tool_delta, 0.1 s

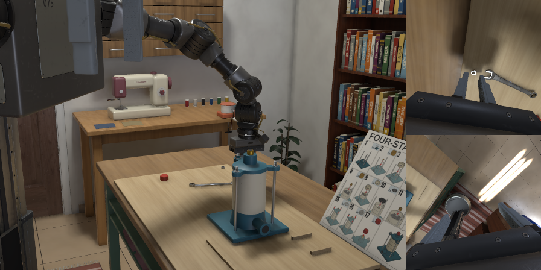R -94 42 477, 0 100 0, -22 0 -98, 110. L 152 524 1479, 0 100 -1, -93 0 -37, 24. Base. Camera 579, 0 26 97, 100 0 0

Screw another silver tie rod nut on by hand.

R500500500 L500501518500500498500 B500500500
